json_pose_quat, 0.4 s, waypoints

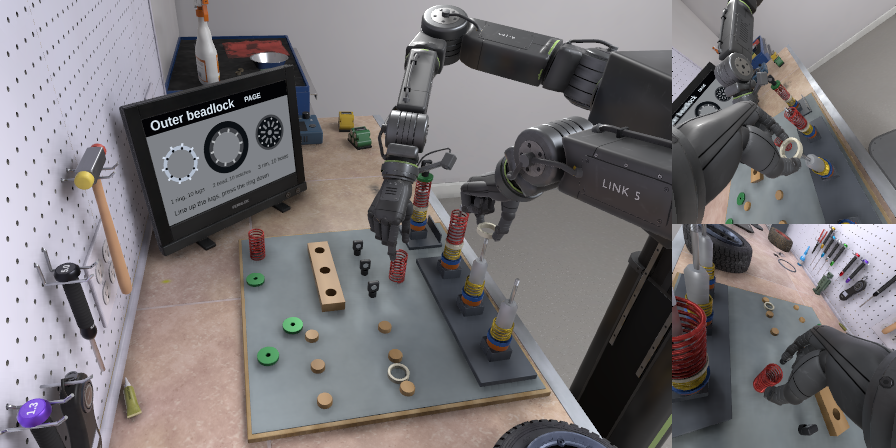R 469 -71 85, -14 11 -98, 63 78 0, 29, tips 13 11 105, 12 68 105, 6 37 62, -8 34 55, -18 33 49. L 374 35 194, -6 -3 -100, -19 98 -2, 17, tips 12 -17 104, 12 -57 106, 6 -38 53, -8 -36 48, -19 -35 43. Base. Camera 717 581 601, -16 -81 -57, -98 18 3
{"right": {"position": [0.469, -0.071, 0.085], "rotation": [0.086, -0.331, -0.939, -0.028], "gripper": 0.029, "thumb": [0.013, 0.011, 0.105], "index": [0.012, 0.068, 0.105], "middle": [0.006, 0.037, 0.062], "ring": [-0.008, 0.034, 0.055], "little": [-0.018, 0.033, 0.049]}, "left": {"position": [0.374, 0.035, 0.194], "rotation": [0.031, 0.095, -0.995, 0.014], "gripper": 0.017, "thumb": [0.012, -0.017, 0.104], "index": [0.012, -0.057, 0.106], "middle": [0.006, -0.038, 0.053], "ring": [-0.008, -0.036, 0.048], "little": [-0.019, -0.035, 0.043]}, "base": [0.000, 0.000, 0.000]}

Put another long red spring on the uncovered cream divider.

{"right": {"position": [0.471, -0.072, 0.084], "rotation": [0.084, -0.332, -0.939, -0.029], "thumb": [0.012, 0.011, 0.105]}, "left": {"position": [0.372, 0.035, 0.192], "rotation": [0.033, 0.094, -0.995, 0.014], "gripper": 0.003, "thumb": [0.012, -0.024, 0.103], "index": [0.013, -0.049, 0.104], "ring": [-0.009, -0.034, 0.048], "little": [-0.018, -0.034, 0.043]}}
